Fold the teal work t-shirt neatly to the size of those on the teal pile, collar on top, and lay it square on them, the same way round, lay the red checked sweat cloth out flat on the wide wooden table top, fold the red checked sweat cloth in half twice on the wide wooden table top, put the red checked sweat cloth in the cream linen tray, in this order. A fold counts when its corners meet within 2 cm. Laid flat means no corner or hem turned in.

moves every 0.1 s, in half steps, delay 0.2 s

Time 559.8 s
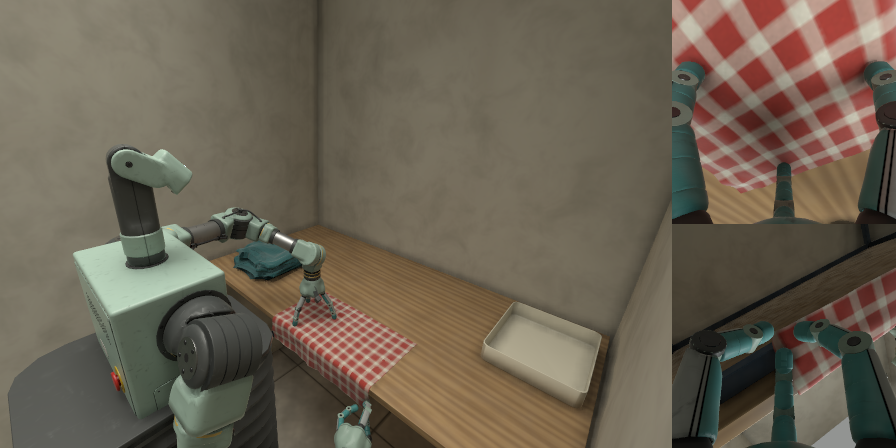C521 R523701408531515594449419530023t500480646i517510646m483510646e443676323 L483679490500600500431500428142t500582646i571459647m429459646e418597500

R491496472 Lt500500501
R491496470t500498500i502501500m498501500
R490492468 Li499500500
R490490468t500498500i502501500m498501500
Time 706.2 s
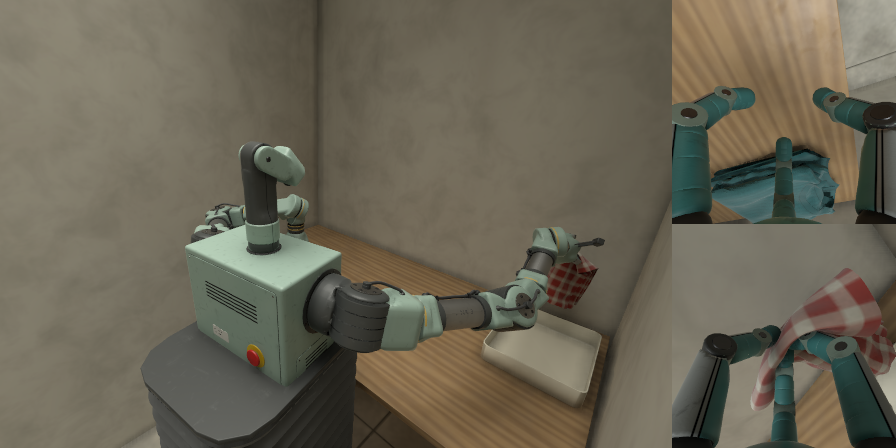C521 R690607476573537557470593477002t500489646i505505643m493505644e597603395 L468643507499600500443500418060t500538647i533481646m468481646e399599513

R511502517504502496500
R504500507
hold
hold
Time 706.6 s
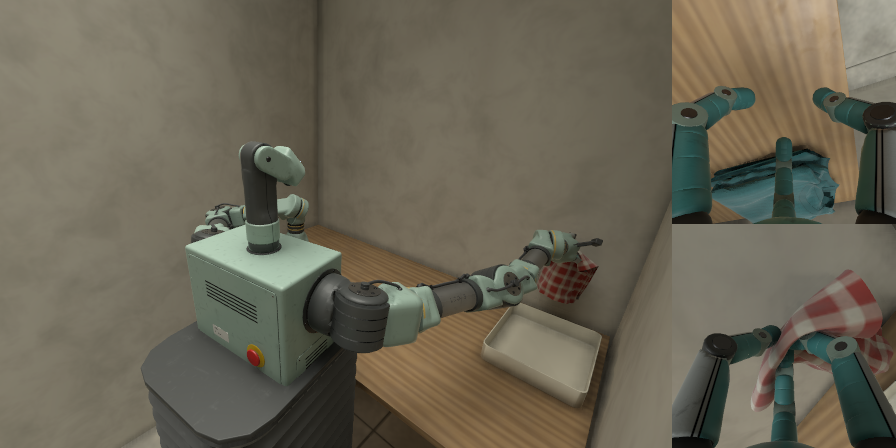C521 R695608481576533557474595480002t500489646i505505643m493505644e594596405 L468643507499600500443499418060t500538647i533481646m468481646e399599513

hold
hold
hold
hold
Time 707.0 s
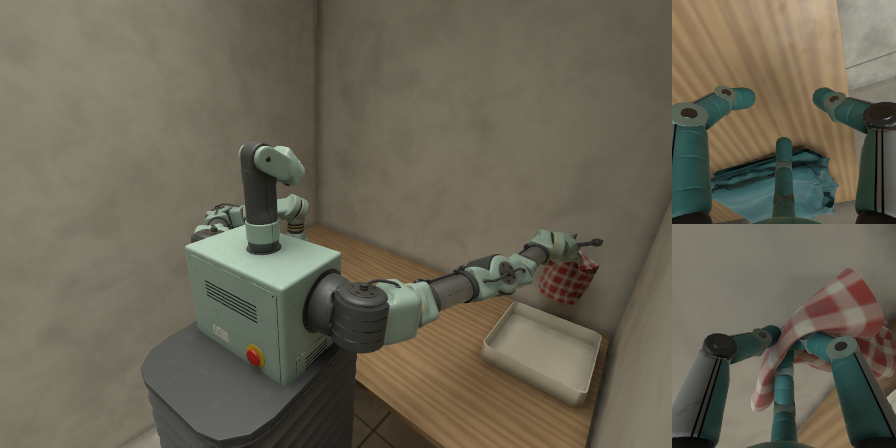C521 R696608482576532557474595481002t500489646i505505643m493505644e593592408 L468643507500600500443500418060t500538647i533481646m468481646e399599513

hold
hold
hold
hold
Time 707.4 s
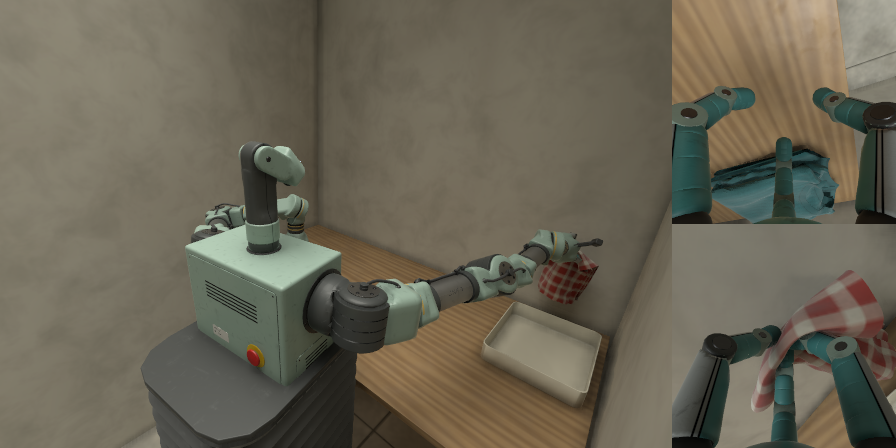C521 R696608482576532557474595481002t500489646i505505643m493505644e593592408 L468643507499600500443499418060t500538647i533481646m468481646e399599513

hold
hold
hold
hold
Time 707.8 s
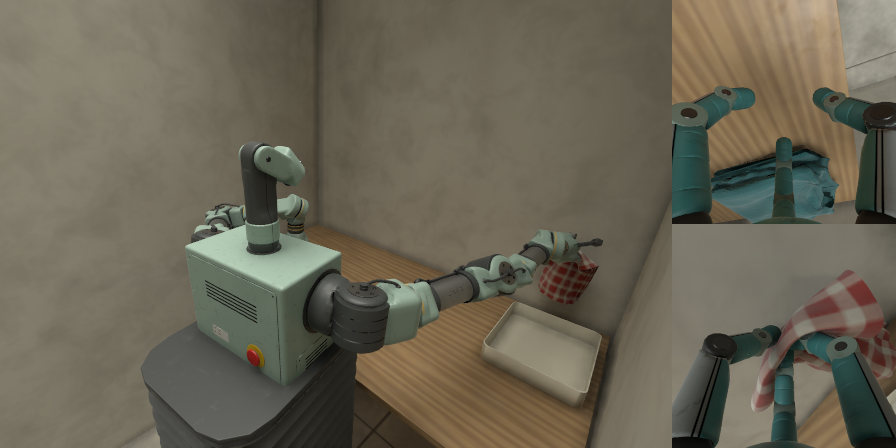C521 R696608482576532557474595481002t500489646i505505643m493505644e593592408 L468643507499600500443499418060t500538647i533481646m468481646e399599513

hold
R492502494501502499500
R492510497
R492524497500504497500
R490530498502504496500
